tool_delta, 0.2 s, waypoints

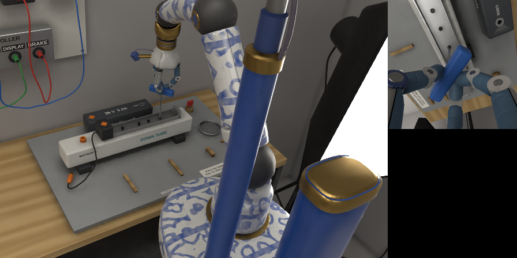R -13 753 1172, 0 100 2, 33 -2 94, 9, tips 0 -18 145, 5 8 142, -5 8 142. Base. Camera 1797, 7 61 79, 99 -11 0

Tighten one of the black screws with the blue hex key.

R497499501500499558527t500537474i469477463m531477465 B500500500
